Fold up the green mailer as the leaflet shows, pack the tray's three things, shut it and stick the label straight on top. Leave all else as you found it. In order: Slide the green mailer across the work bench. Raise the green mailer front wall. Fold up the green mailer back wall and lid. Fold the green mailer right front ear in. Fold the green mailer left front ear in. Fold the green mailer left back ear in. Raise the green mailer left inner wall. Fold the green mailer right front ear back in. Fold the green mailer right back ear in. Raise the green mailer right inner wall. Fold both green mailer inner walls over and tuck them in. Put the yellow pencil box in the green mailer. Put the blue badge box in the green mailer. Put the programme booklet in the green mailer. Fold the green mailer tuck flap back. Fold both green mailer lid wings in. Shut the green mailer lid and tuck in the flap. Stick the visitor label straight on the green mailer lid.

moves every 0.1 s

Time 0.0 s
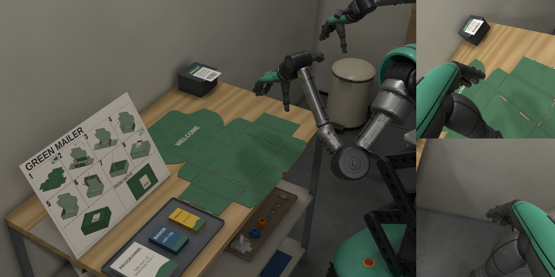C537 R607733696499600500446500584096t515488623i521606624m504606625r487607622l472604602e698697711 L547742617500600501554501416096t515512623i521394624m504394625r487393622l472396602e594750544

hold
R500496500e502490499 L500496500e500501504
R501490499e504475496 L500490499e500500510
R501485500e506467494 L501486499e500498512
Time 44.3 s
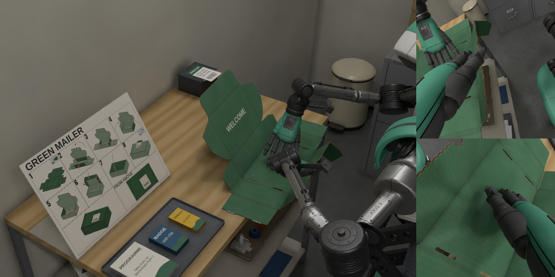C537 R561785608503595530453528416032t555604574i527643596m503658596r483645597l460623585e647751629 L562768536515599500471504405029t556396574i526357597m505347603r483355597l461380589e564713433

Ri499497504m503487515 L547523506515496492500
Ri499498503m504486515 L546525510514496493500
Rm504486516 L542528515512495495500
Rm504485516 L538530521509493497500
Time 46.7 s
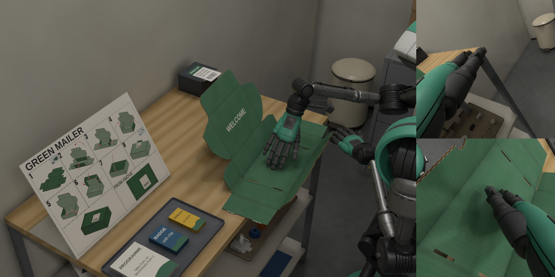C537 R560785607502596529452527416031t555604574i526643597m504655600r483645597l460623585e647751629 L614792606507593537530533411029t556396574i526357597m504347602r483355598l460379588e617775483

Rm504474522 L494490516500490500500e507500518
L496494508l500497496e496501509
L498499503e494501502
Rm504473522 Ll500497495e496501500
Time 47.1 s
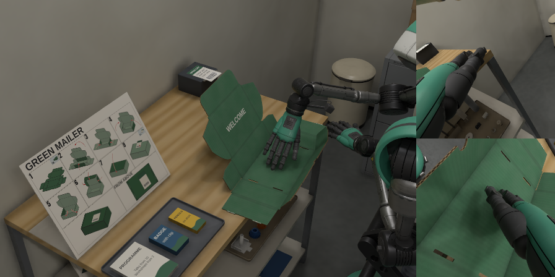C537 R560785607502596529452526416031t555604574i526643597m504655600r483645597l460623585e647751629 L612790610504593537537533413029t556396574i526357597m504347602r483355598l461379588e618775489

L500502498500501500500l499497495
Rm504473522 L503506493500503500500l499497495
Rm504473522 L504510486500506500500l500501500
L505514479500508500500
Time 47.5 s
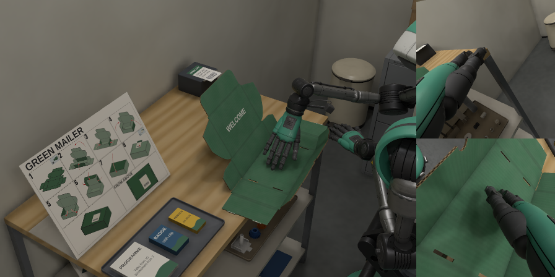C537 R560785607502596529452526416030t555604574i526643597m504654601r483645597l460623585e647751629 L613792607505593537533534412029t556396574i526357597m504347602r483355598l461379587e616775485

L502515474500509500500
L498514470499509500500l499497495e481495467
L492512467500508499500e478492464
L488510465500507499500r493500500e474489462
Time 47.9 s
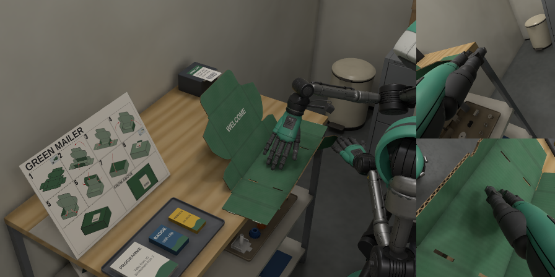C537 R560785607502596529452526416030t555604574i526643597m504654601r483645597l460623585e647751629 L614797594510593536521534408029t556396574i526357597m504347602r485355597l461380589e607773471

L485507463500507499500e472485461
L483503462500506499500e472481460
L481499460500504499500e472475458
L478494459501502499500
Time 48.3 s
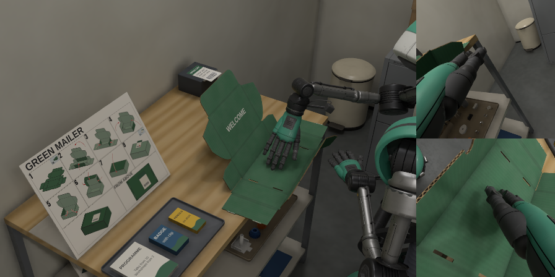C537 R560785607502596529453526416030t555604574i526643597m504654601r483645597l460623585e647751629 L608798580513592536514535407029t556396574i526357597m504347602r482355597l461380588e596765454

L476491458501502499500
L475491457501502499500
L480493466
Rm505473522 L490498484
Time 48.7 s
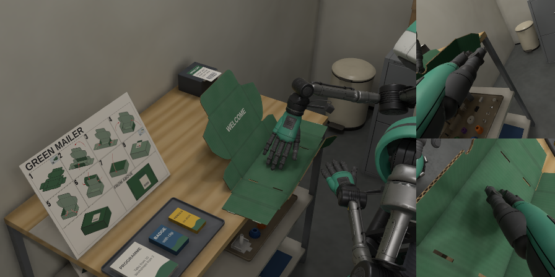C537 R560785607502596529452526416030t555604574i526643597m504654601r483645597l460623585e647751629 L599794562514591538511537408029t556396574i526357597m504347602r482355597l461379588e585748437

hold
hold
L499500501
Rm504473522 L492497491497503500500
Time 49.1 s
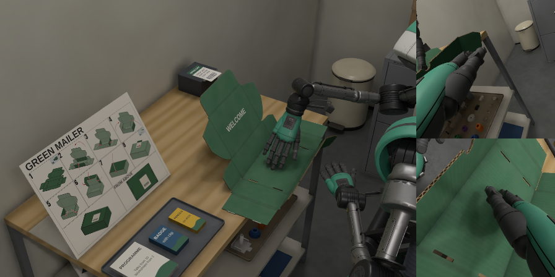C537 R560785607502596529452526416030t555604574i526643597m505654601r483645597l460623585e647751629 L598794560514591538511537408029t556396574i526357597m504347602r482355597l461379588e584746436

L480491474491508501500
L471486462487512501500
L467485458486513501500
L467484458485513501500
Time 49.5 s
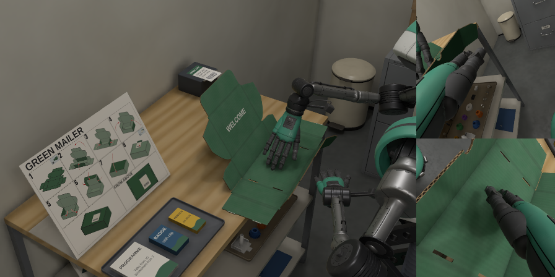C537 R560785607502596529452526416030t555604574i526643597m505654601r483645597l460623585e647751629 L588789545517596522496523403029t556396574i526357597m504347602r482355597l461379588e569723431

L468483458485512501500
L470482460484511501500
L472482462481510501500
L474482465477508503500
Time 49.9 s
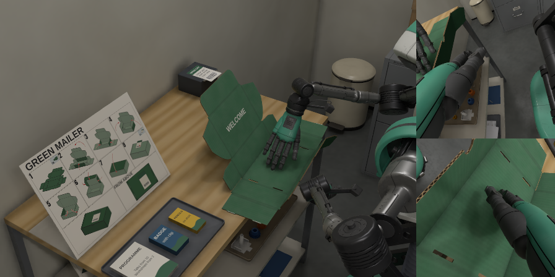C537 R560785607502596529452526416030t555604574i526643597m505654601r483645597l460623585e647751629 L576781527516599497480500402029t556396574i526357597m504347602r482355597l461379588e569704428

L475481467474505504500
L475484472476501504500
L474490477484499503500
L471496490491497502500
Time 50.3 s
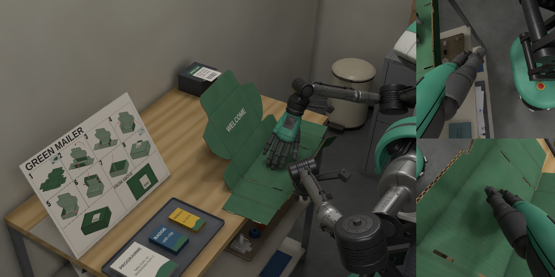C537 R560785607502596529452526416030t555604574i526643597m505654601r483645597l460623585e647751629 L566775513511594467478470407029t556396574i526357597m504347602r482355597l461379588e568702428

L467499506496497501500
L468500518498498500500
L471499522
L474497524
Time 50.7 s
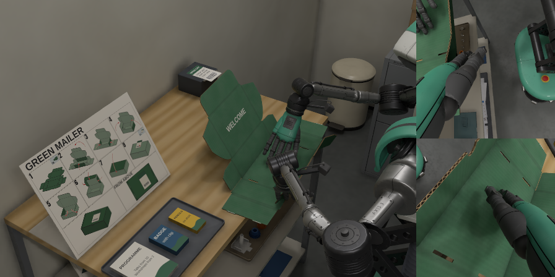C537 R560785607502596529452526416030t555604574i526643597m505654601r483645597l460623585e647751629 L553774518512592464481466408029t556396574i526357597m504347602r482355598l461379588e563715434

L477495526
L482494528500500501500
L487495531
L494496532m500501500
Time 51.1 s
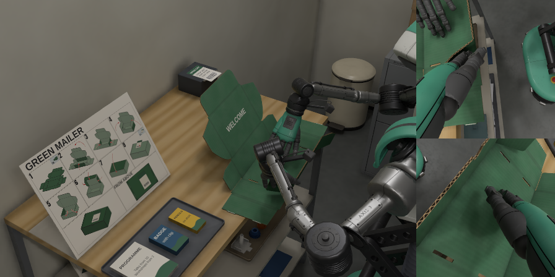C537 R560785607502596529452526416030t555604574i526643597m504654601r483645597l460623585e647751629 L546772529512593464481466408029t556396574i526357597m505348604r482355598l461379588e557727446

L502499532m499498497
L508501530
L513503525i501497497
L511504516i501497497
